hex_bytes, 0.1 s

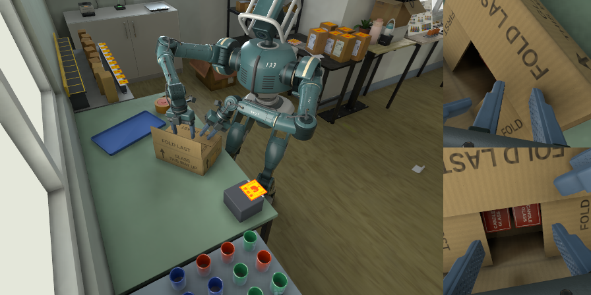R -157 728 911, 6 100 -3, 93 -7 -36, 79. L -64 752 933, -58 81 -4, 81 58 7, 30. Base. Camera 880, 1 66 75, 100 -1 0

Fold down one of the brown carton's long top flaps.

7EE8036FB79081C79D998800800800800800800B9F800800800
